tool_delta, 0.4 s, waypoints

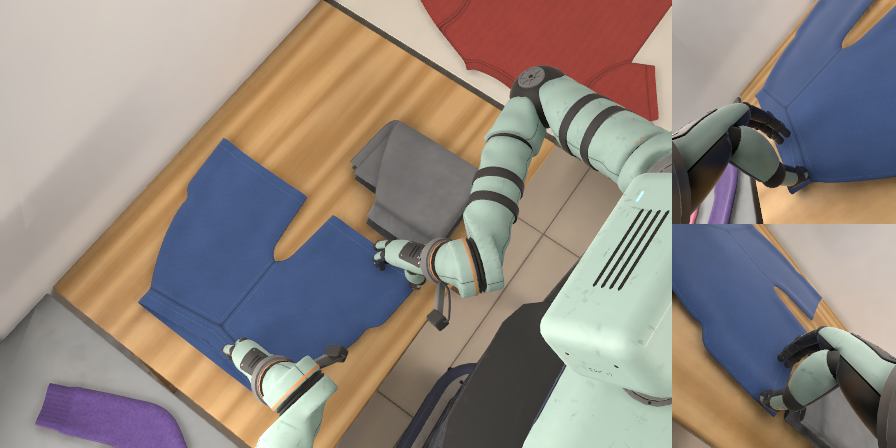R 104 1157 395, 0 100 0, -80 0 60, 42, tips 13 12 104, 18 67 105, 4 67 105. L -106 1150 247, 0 100 0, 80 0 -60, 42, tips 13 -12 104, 18 -67 105, 4 -67 105. Base. Camera 1177, 1 92 38, 100 -1 0

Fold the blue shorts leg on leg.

R500500505500500500501t500500500i500500500m500500500 L500500502500500500501t500500500i500500500m500500500
